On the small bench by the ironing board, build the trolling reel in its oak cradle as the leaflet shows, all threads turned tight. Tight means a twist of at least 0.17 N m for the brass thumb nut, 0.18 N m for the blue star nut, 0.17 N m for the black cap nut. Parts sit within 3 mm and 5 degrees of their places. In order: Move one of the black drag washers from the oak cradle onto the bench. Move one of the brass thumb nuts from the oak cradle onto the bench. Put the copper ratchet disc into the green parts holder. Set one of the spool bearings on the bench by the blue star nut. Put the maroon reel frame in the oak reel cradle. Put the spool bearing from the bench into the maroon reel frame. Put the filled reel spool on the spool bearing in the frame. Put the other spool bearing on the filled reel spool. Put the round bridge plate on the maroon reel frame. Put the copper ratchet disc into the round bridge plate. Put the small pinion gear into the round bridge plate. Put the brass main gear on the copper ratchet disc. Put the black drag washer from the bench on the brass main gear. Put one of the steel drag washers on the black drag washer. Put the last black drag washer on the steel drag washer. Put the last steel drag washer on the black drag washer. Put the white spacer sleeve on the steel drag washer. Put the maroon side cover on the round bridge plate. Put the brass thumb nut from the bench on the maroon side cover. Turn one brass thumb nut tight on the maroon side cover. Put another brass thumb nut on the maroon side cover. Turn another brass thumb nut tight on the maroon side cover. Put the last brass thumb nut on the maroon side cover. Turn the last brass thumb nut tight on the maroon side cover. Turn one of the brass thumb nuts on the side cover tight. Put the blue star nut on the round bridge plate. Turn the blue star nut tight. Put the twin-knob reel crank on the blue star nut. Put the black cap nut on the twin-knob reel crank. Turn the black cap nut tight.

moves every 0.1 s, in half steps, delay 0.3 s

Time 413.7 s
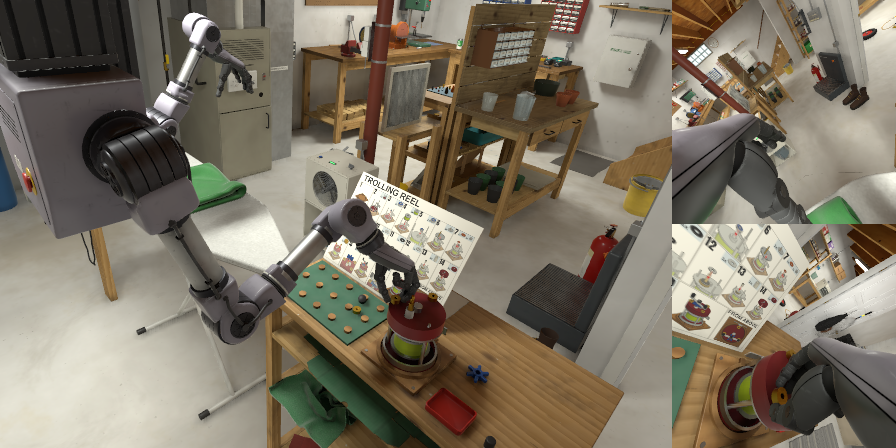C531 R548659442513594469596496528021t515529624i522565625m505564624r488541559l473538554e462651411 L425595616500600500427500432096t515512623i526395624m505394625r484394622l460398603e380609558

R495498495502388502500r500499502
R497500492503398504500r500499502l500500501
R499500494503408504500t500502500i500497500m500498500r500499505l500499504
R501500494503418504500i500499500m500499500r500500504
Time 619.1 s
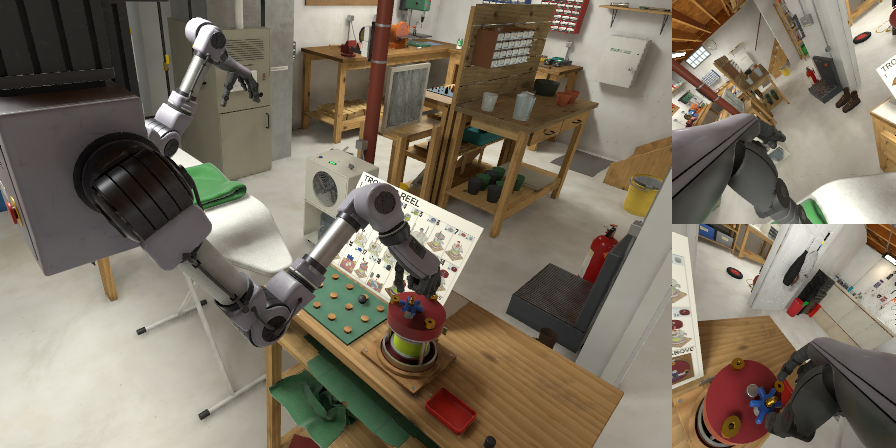C531 R556645431500600500593501463029t515516625i523577626m505543574r489540566l473537559e477644405 L434595591500600500427500432096t515512623i526395624m505394625r484394622l460398603e389609533

Rt500494501i501507502m500501510
Rt500485501i501515502m500512533
Rt500478499i502523499m500534546
Rt500480498i502517498m500554539
Ri501512497m500550520
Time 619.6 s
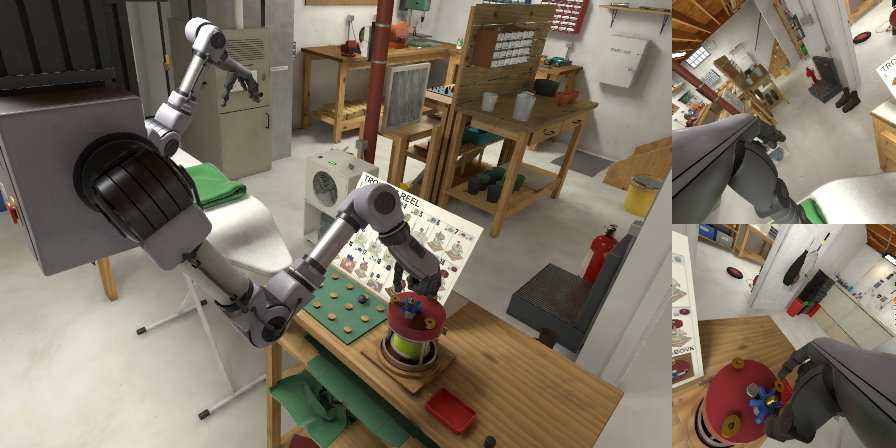C531 R556645431499600500593501463037t515511625i524583627m505543580r489540566l473537560e477645405 L434595591500600500427500432096t515512623i526395624m505394625r484394622l460398603e389609533

Rt500494498m500532504
Rm500514499
hold
hold
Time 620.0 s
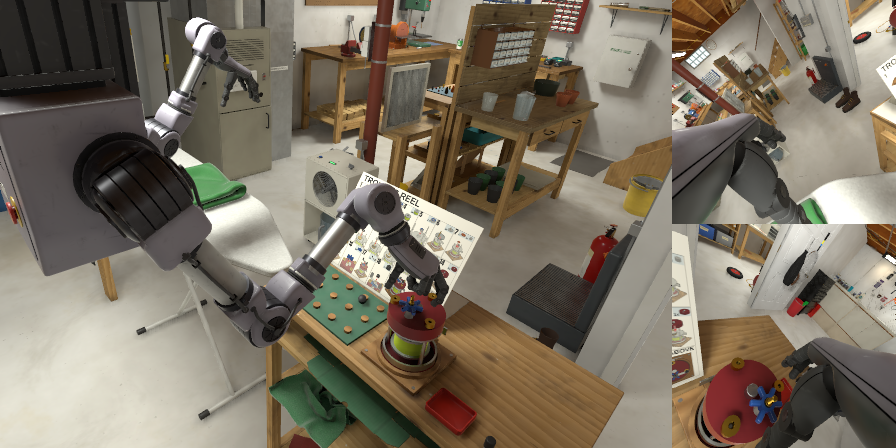C531 R556645431499600500593501463096t515489623i526604625m505597626r489540566l473537560e477645405 L434595591500600500427500432096t515512623i526395624m505394625r484394622l460398603e389609533

R500478500m500501500
R504458497500498500500t500508502i500498501m500497501
R519462479500490500500t500511502i500495501m500493501
R535488453500480500500t500514501i499492501m500490500
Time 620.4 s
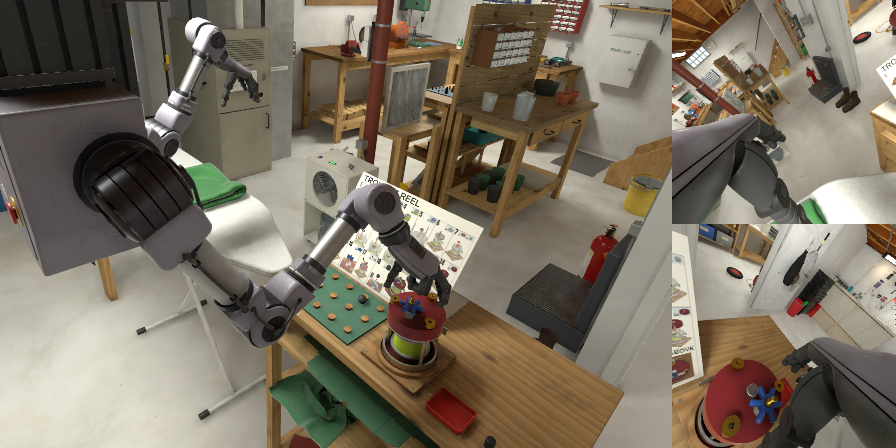C531 R556645431499600500593501463096t515488623i526606624m505606625r489540566l473537560e477645405 L434595591500600500427500432096t515512623i526395624m505394625r484394622l460398603e389609533

R548518435500472500500t500513500i499491500m500489500
R555544428500468500500t500511500i499490500m500489500
R556558425500468500500t500510500i499490500m500489500
R556560425502468500500t500511500i499489500m500489500
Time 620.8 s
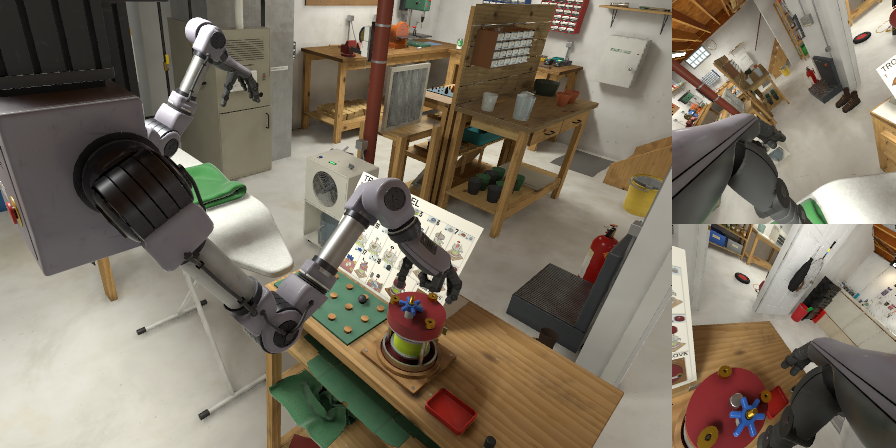C531 R560640425500600500596500472083t515500624i525598626m505598625r489540566l473537560e484643400 L434595591500600500427500432096t515512623i526395624m505394625r484394622l460398603e389609533

R555558430502468498500t500511500i499489500m500489500
R555560428502468498500t500511500i499489500m500489500
R557560427502468500500t500509500i499489500m500489500
R558560425502468500500t500507500i499489500m500489500
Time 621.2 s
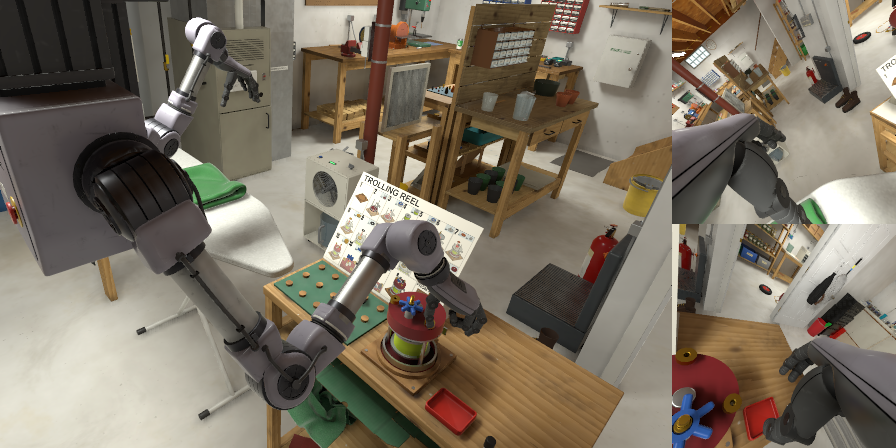C531 R572651410499600500600501495057t515513624i524585626m505584625r489540566l473537560e491641369 L434595591500600500427500432096t515512623i526395624m505394625r484394622l460398603e389609533

R556560425502468500500t500502500i499494500m500495500
R556560425502468498500t500502500i500495500m500496500
R556558425502468498500t500504499i500497499m500497499l500500499
R555558428502468498500t500499500i500498500m500499500l500500499
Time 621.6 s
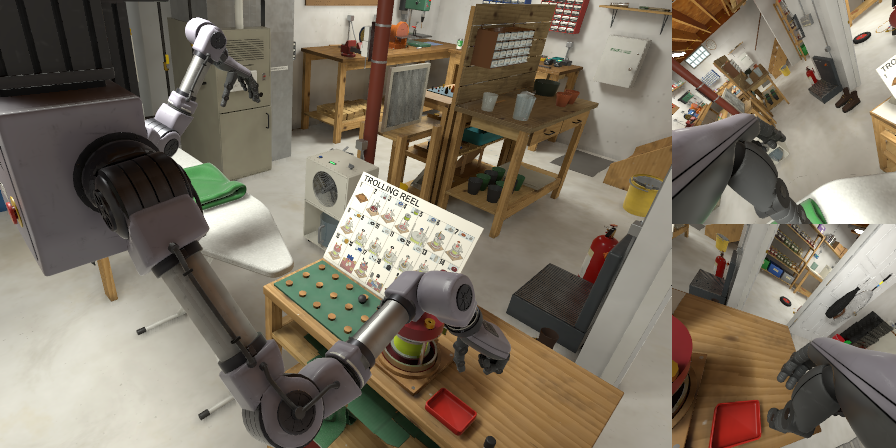C531 R584663395499600499598501519033t515524624i523572626m505571626r489540566l473538560e494631345 L434595591500600500427500432096t515512623i526395624m505394625r484394622l460398603e389609533

R557558427502468498500t500501500i500498500m500499500
R553558432502470500500t500505499i500497499m500497499r500500499l500500499
R540552451502480498500t500501500i500501500m500501500r500500501l500500501
R522544474500488498500i500501500m500501500r500500501l500500501
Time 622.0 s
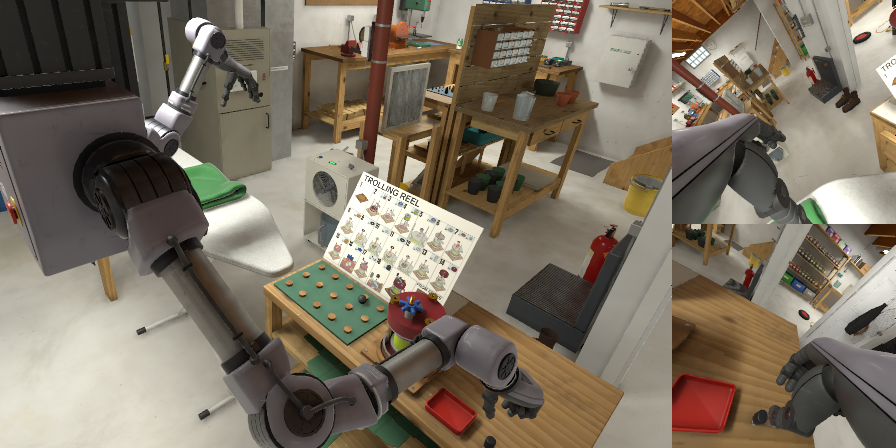C531 R595675380499600500591501541028t515525624i522568625m505568625r489540566l473538559e498623337 L434595591500600500427500432096t515512623i526395624m505394625r484394622l460398603e389609533

R506530489r500500501
hold
Rr500500499
hold
